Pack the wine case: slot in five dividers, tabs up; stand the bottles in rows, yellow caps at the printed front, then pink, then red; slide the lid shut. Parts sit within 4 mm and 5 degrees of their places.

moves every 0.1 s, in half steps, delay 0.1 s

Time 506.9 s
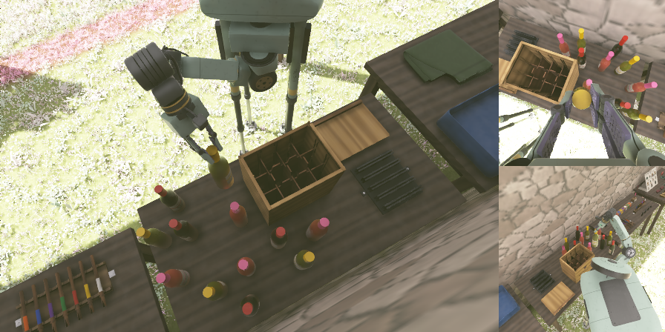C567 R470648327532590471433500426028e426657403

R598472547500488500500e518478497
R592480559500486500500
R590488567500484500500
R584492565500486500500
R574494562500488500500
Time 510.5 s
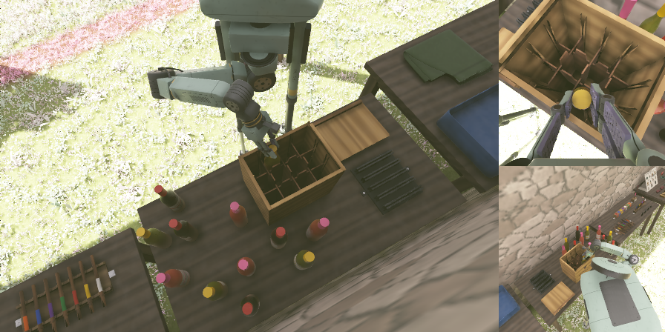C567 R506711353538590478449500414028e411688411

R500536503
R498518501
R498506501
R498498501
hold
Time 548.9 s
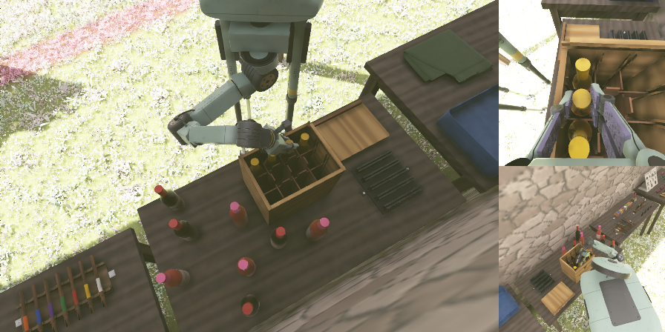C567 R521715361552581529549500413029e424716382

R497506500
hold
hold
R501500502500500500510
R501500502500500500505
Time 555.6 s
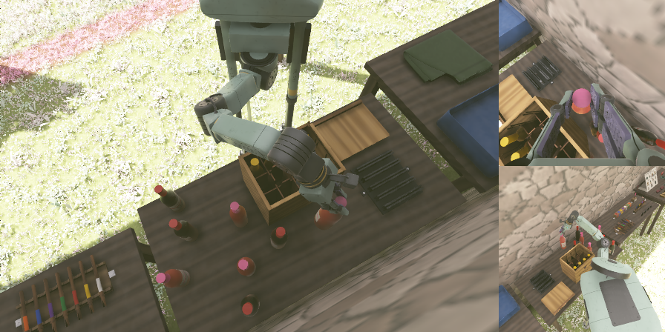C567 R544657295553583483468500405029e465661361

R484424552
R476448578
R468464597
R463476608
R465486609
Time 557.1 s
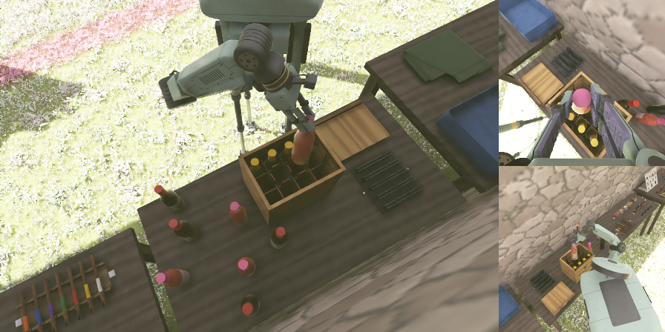C567 R528653347553583482468500405029e434664383

R497536500
R500528500
R498520501
R498512501
R498504501
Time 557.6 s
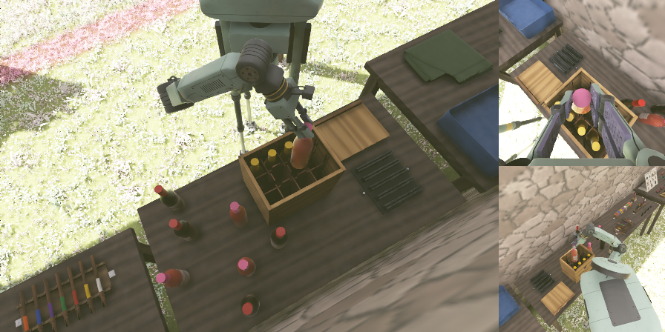C567 R528661347553583482468500405029e431669383

R500500500
hold
hold
hold
R500504503500500500500
R500512503
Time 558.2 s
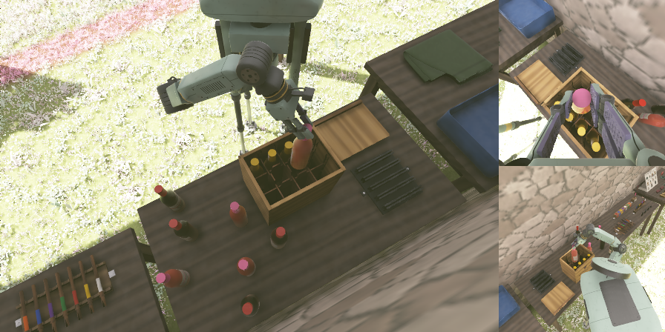C567 R528662347553583482468500405029e431669383

R498520501
R498520501
R498524501501498502500
R498530501
R498542501500500500500
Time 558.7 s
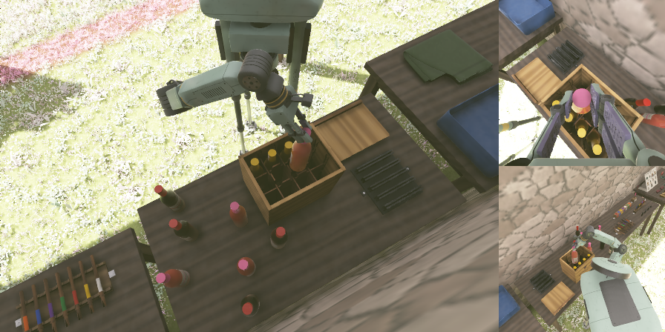C567 R528670347552583483468500405029e429674383

R498556501
R498574501
R498586501
R498594501
R500596503
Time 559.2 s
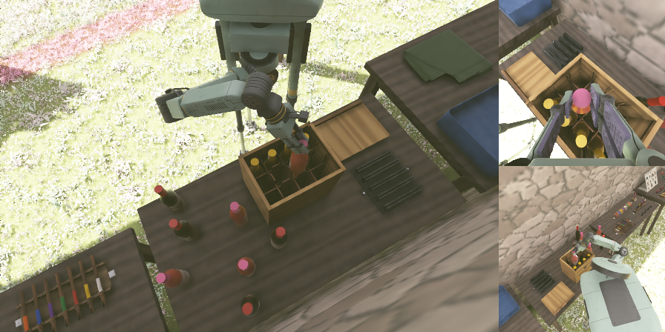C567 R528691347553583482468499405029e423686385

R498598501
R498592501
R497574502
R498556504
R498534501
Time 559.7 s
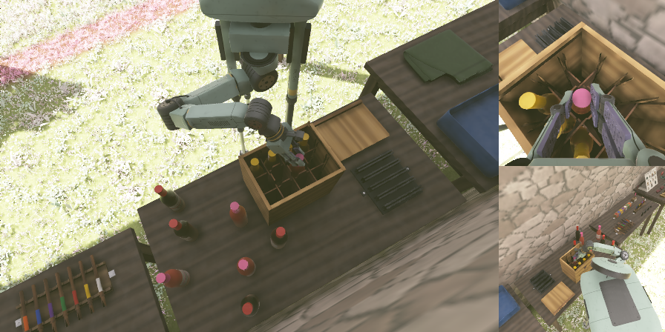C567 R528713347553583482468500405029e419700388

R498520501
hold
hold
hold
R500502500501500502510
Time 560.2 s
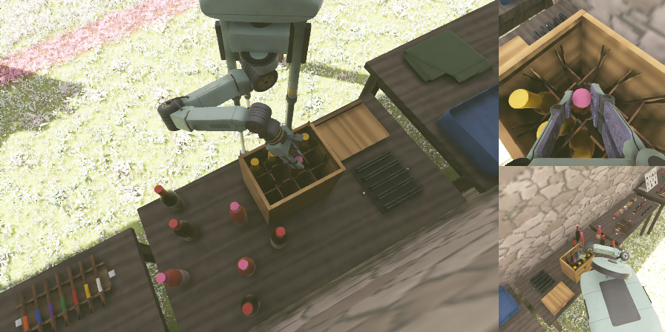C567 R528716347553583482468500405029e419702389

R500502500501500502505
hold
hold
R500498500
R500486500
R500470500
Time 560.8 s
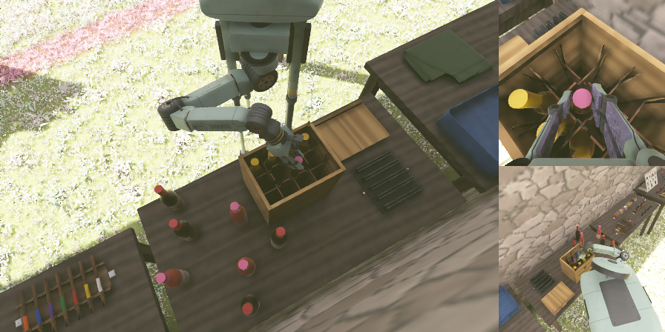C567 R528716347552584482468500405034e419701388

R500448500
R496432498
R484438489499506498500
R469460478499512498500
R444480459500522497500
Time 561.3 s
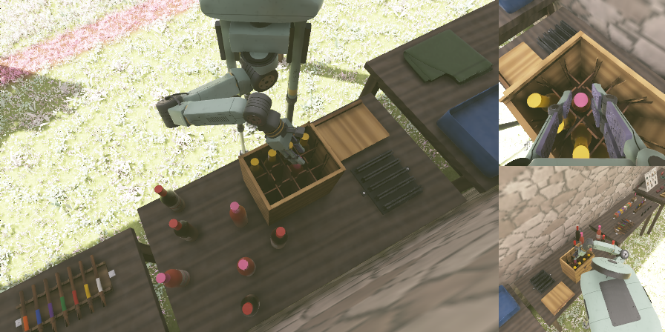C567 R526702345552583480465499406034e420693388

R426494445500530497500
R417500442499538498500
R421500444499540498500e478504544
R425500446499540498500e483500538
R425502446499540498500e485498536
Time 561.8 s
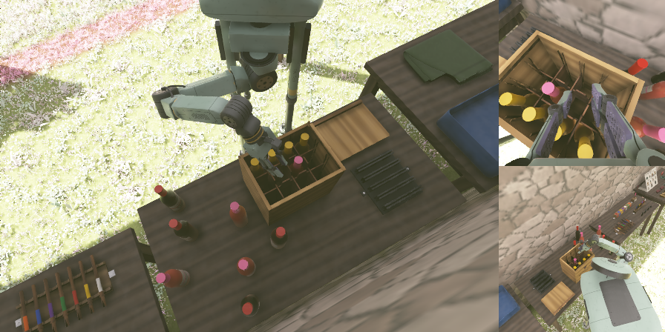C567 R507701332546582466439501421034e414695399

R424500449497540500500e488492534
R423498448497540500500e492492526
R421500444497540500500e494490522
R417502442497540500500
R423504448497532500500
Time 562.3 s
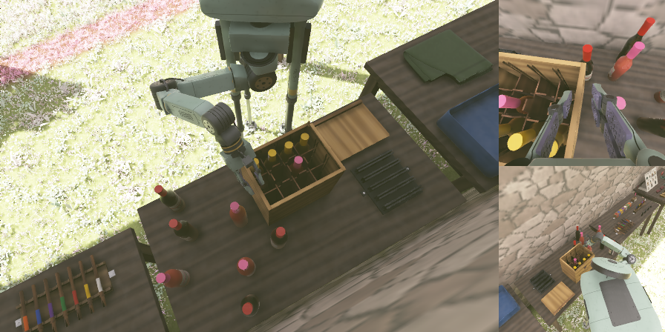C567 R486701317531581450415501447034e412693406

R430510453497526500500
R456522468498516501500
R477532482498510501500
R491528494
R497518500500502500500
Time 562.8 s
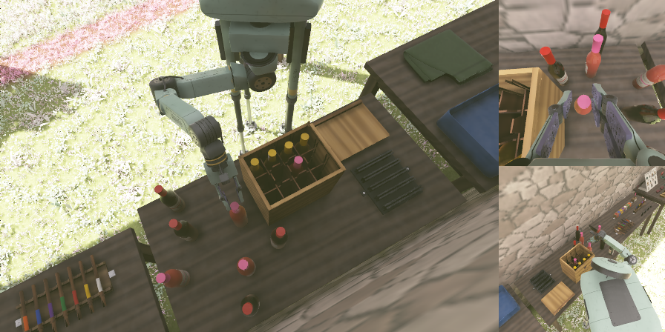C567 R473706308522580444407500463034e411695408

R500510500
R500506500
hold
hold
hold
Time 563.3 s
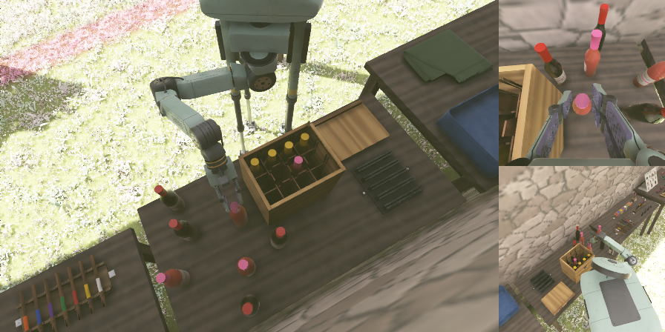C567 R473708308522580444407500463034e410696409

R502510499500500500508
R502522499
R500536497
R499546498
R500540500
R501526502
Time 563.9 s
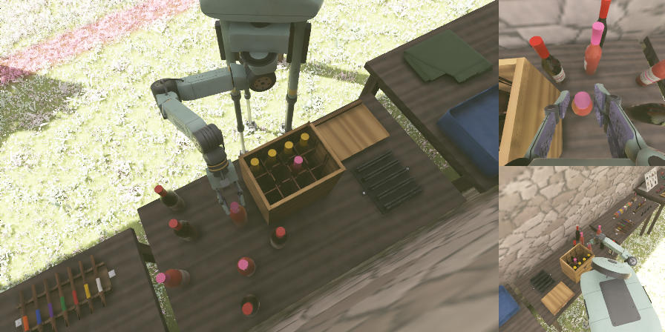C567 R473716308522580444407500464042e410701410

R500512500
hold
hold
hold
R500500500500500500460
R500500500500500500460
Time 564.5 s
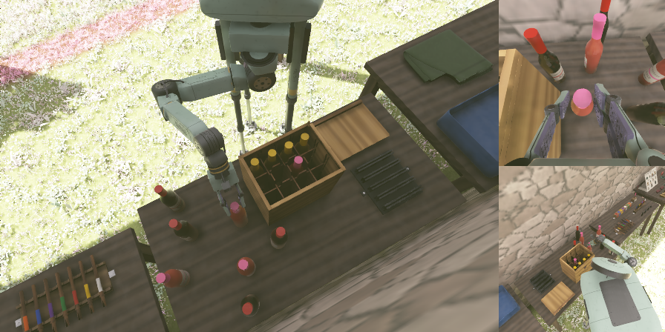C567 R473718308522580444407500463042e410702410

R500500500500500500460
R498500501500500500462
hold
hold
hold
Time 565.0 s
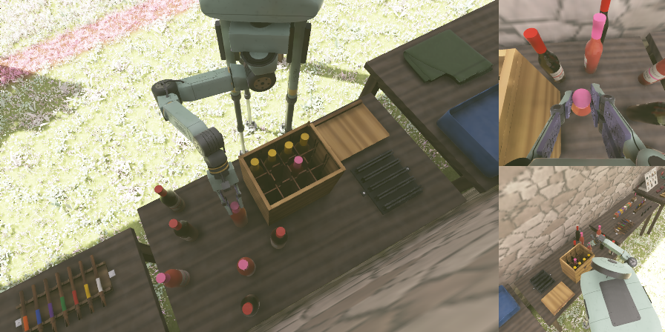C567 R473718308522580444407500463029e410702410

hold
R500494500
R500482500
R500458500
R501426502
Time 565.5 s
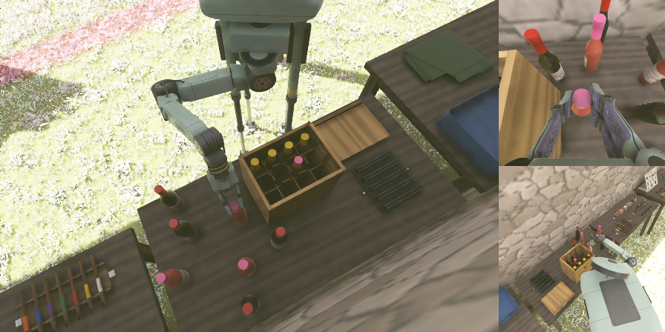C567 R473715308522581445407501464029e410699409

R501402502
R500388500
R500386500496502501500
R501388502
R501388502
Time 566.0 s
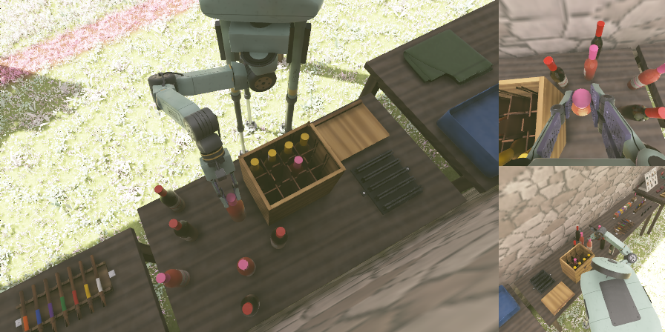C567 R473688308522580445407500464029e413684406

R501384502
R502384503497502500500
R504386505
R508392507
R511400512e532448486
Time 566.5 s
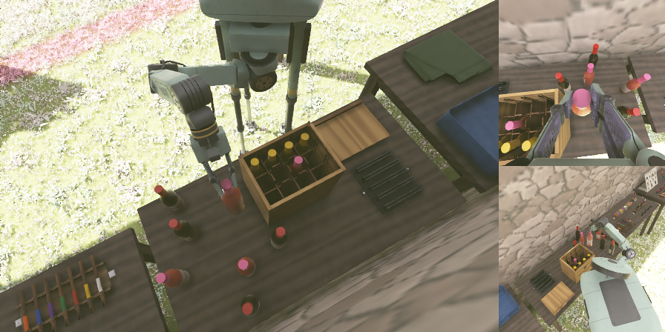C567 R474659309521580445406500465029e421666402

R525416524497502500500
R546438541
R563456558497502500500
R572474566
R573484568
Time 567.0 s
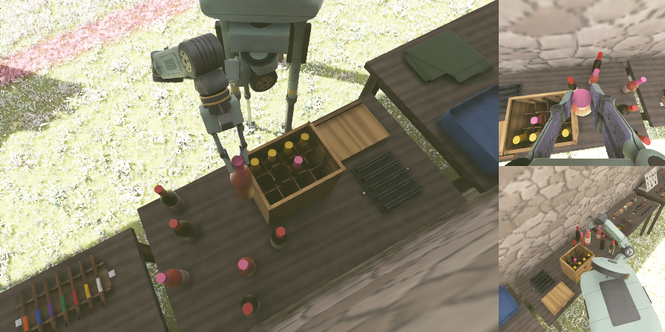C567 R487645320521580443406500466029e426656403

R566492561e508492494
R553502550e504506479
R539514536500502500500e499510486
R525524524
R514530515
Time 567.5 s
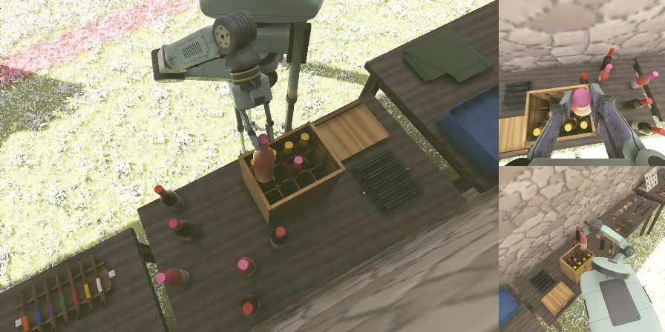C567 R500647332520580443406500467029e427656402

R504534509
R500536503
R496534498
R492536496
R490532497
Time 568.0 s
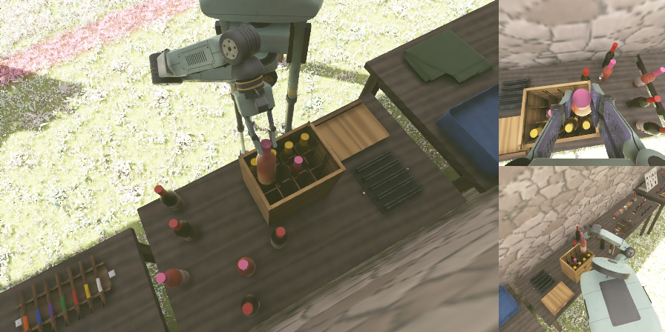C567 R500658332520580443406500467029e423662403

R493522500
R497510502
R498504501
hold
hold
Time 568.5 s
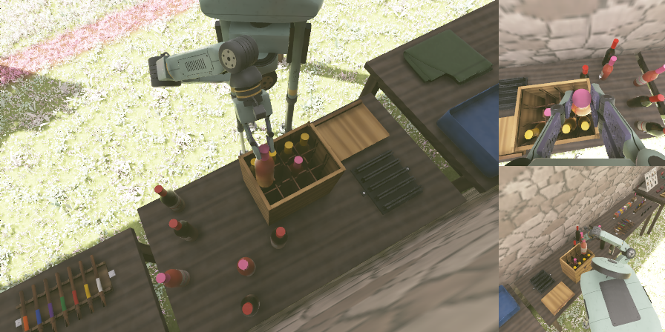C567 R499662332520580443406500467029e422664403

R501496502
hold
hold
R500504500500500500500
R499512498501500502500
R497518500
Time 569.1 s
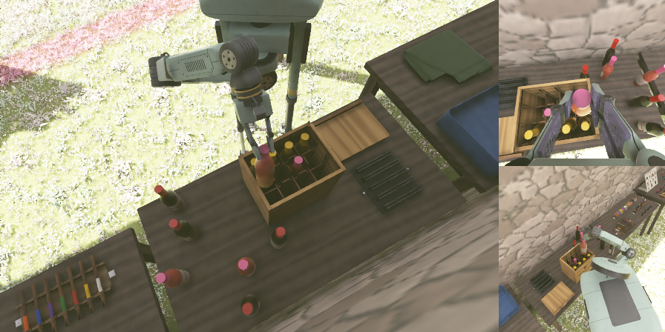C567 R499663332520580443406500467029e421665403

R498520501
R500524503502500499500
R500532503
R498546501
R498560501
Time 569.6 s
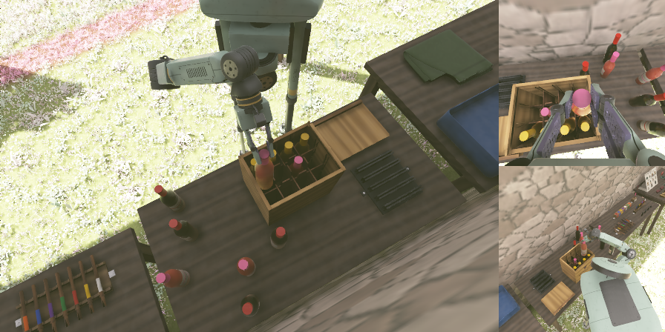C567 R499671331520581444406500467029e419670404

R500572503
R501586502e480552503
R501594502
R500594503
R498594504
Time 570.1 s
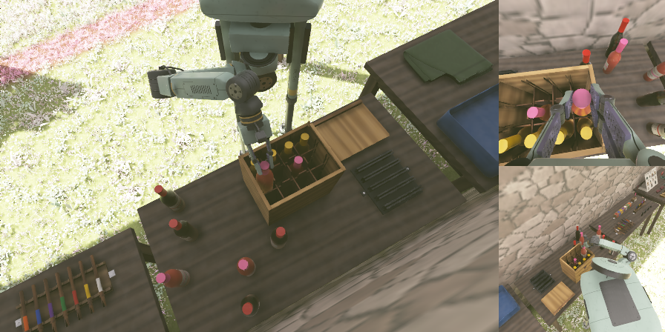C567 R499694331520580444406500467029e414683406

R500590503
R500572503
R500556503
R500534503
R500518503
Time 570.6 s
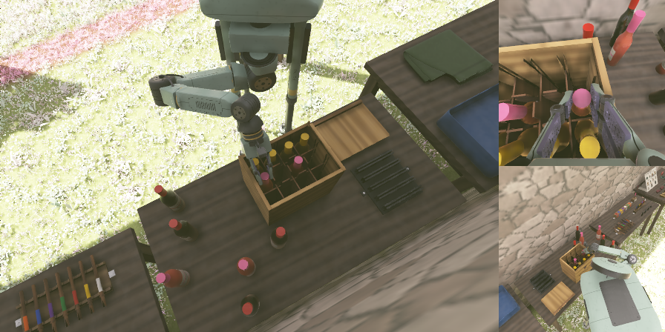C567 R499714331520581444406500467029e411692408

R500506503
hold
hold
R500500500500500500510
R503500500500500500505
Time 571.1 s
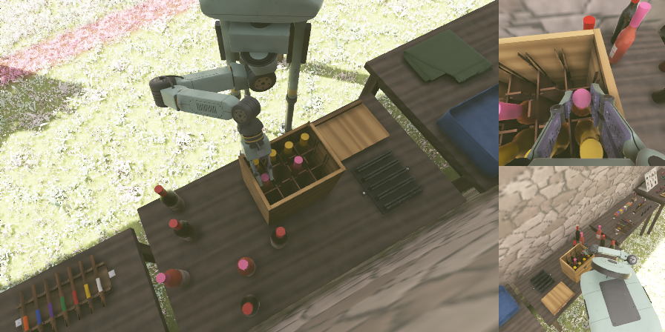C567 R499716332520581444406500467029e411693408

hold
R500500500
R500488500
R500472500
R500446500
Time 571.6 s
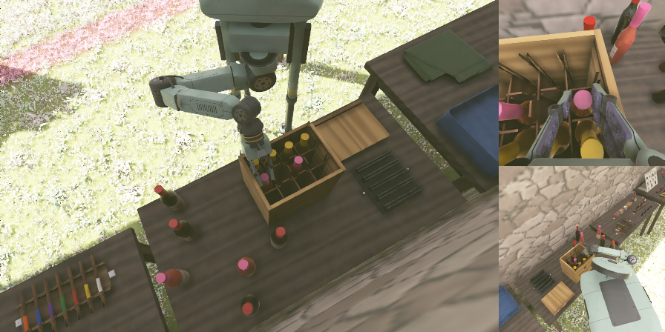C567 R499714332520581444406500467034e411691407

R500424500
R498418494500498500500
R495430484
R490454460500498500500
R483478438501496502500
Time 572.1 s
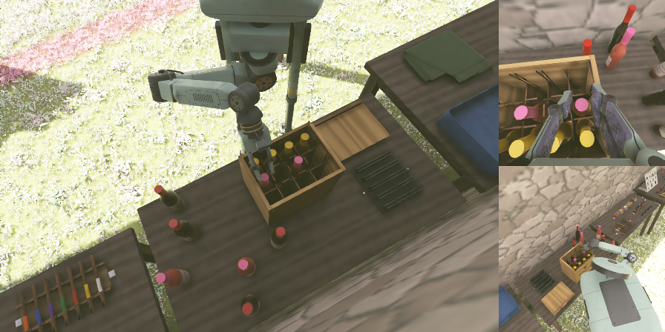C567 R498696329520581444406500466034e414682404

R478498417501494502500
R473506400500494500500
R471514392500494500500
R472518393501494502500e522520446
R472520393501494502500
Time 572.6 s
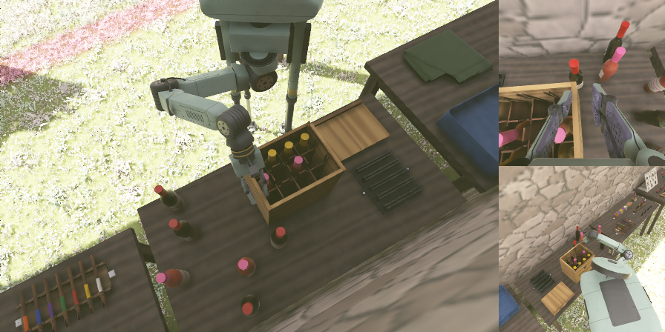C567 R492697305523582447408500461034e419685392

R471522394500496500500
R471522394498496501500
R471522394498496501500
R472524396498496501500
R473524400498496501500
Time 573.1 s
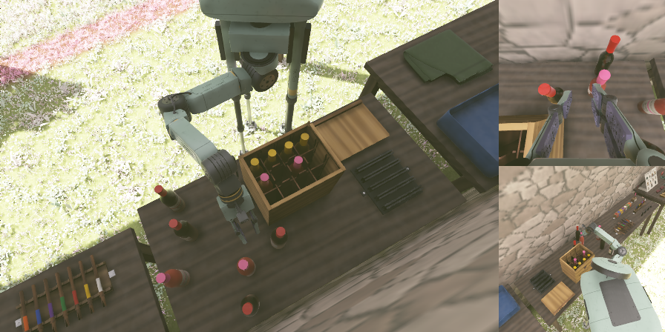C567 R485702278525583450410501456034e428688378

R479520426
R486516451498500501500
R492514473
R496510485
R498508494
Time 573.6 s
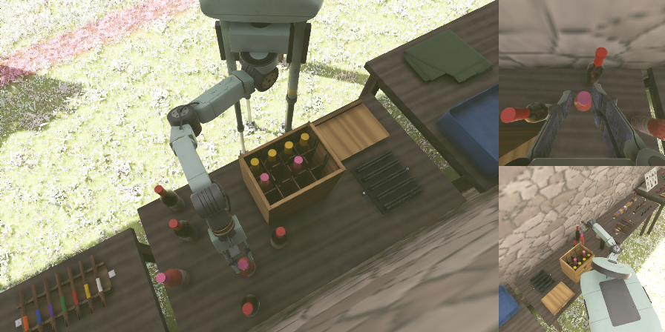C567 R481707263525583450411500455034e434690371

R500506497
hold
hold
hold
R499510498500500500508
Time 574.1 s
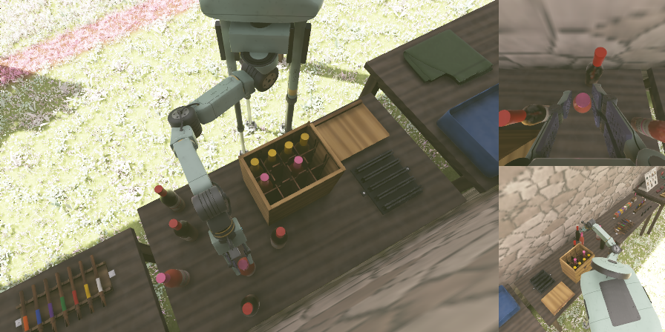C567 R481708262525583450411500455034e434690371

R498520497
R499536498
R500546500
R500542500
R500528500
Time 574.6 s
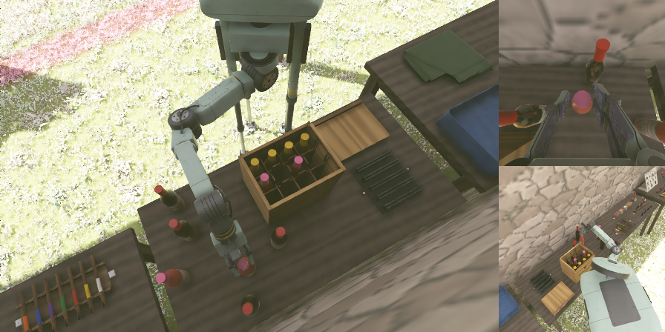C567 R481717262525583450411500455042e432695372

R500512500
R500506500
hold
hold
R500498500500500500460
R500498500500500500460
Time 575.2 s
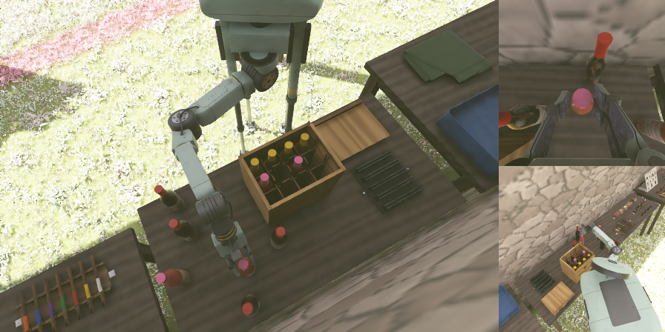C567 R481718262525583450411500455042e432696372

R500500500500500500460
R500500500500500500463
hold
hold
hold
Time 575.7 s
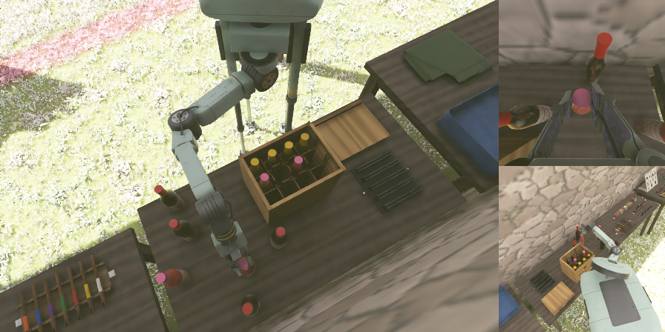C567 R480718262525583450411500455029e432696372

hold
hold
R500488500
R500470500
R501436502500496500500
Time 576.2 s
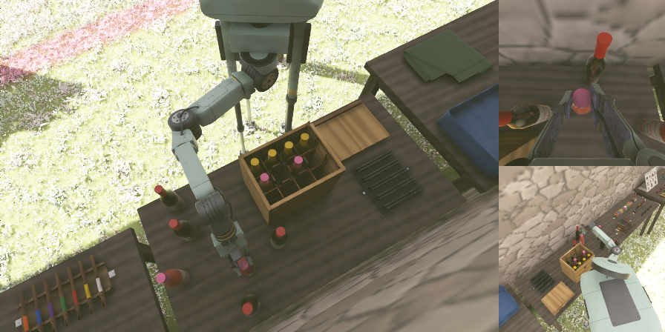C567 R480717261525583451411500455029e433694371

R504408505498494501500
R504386509497490500500
R507382512497488500500
R510380517497486500500
R516386521497484500500
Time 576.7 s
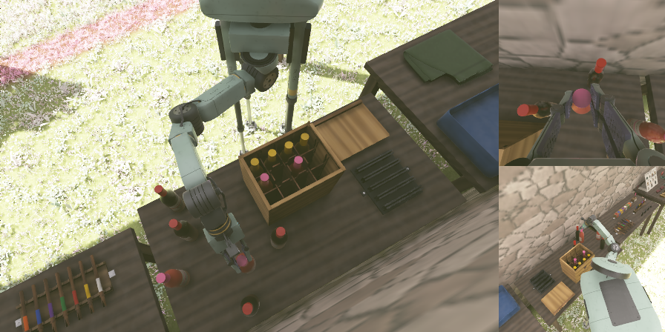C567 R482690264530583453415500447029e439680369

R516388525497484500500
R519388528497482500500
R524388535497480500500
R530394543498480501500
R535404554498480501500
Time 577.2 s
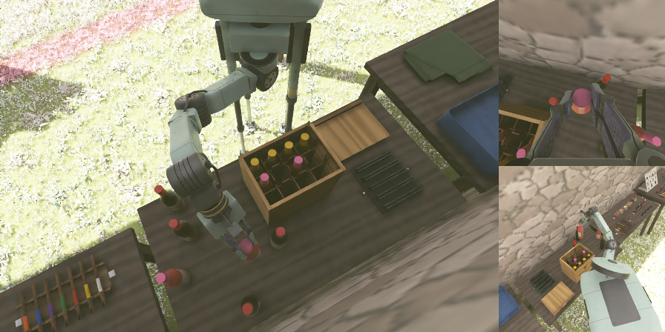C567 R488662272537583459426500433029e449665368

R542412563497478500500
R549428576499478498500
R555442584499476498500e494488512
R557460590500476500500e484500515
R560476590500478500500
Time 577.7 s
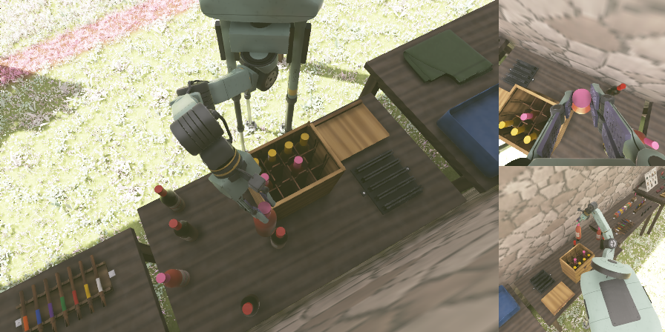C567 R501645292545583467441500419029e450658371

R561490594500478500500
R563494598499476498500
R563496598500478500500
R561498594500478500500
R562498596500478500500
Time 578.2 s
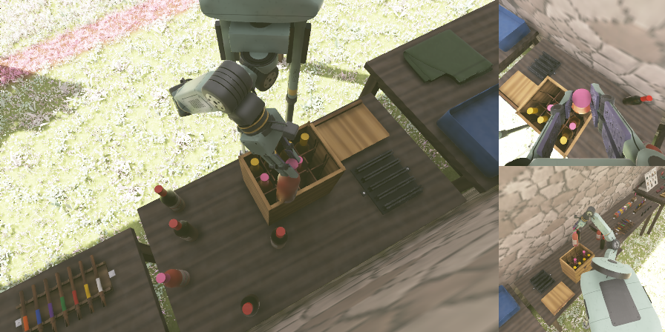C567 R518644317550583476459499409029e444660375

R561498594502480499500
R562496596502482499500
R561496594500484500500
R557498590500484500500
R552498579500486500500
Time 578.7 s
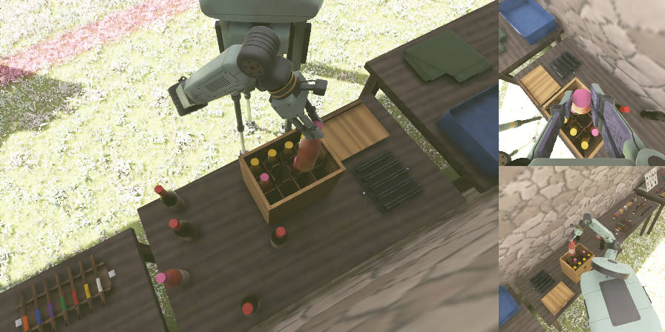C567 R534644342553583485474500404029e445660375

R541506562499490498500
R528516544499494498500
R516528528500494500500
R508532514
R505536506500496500500
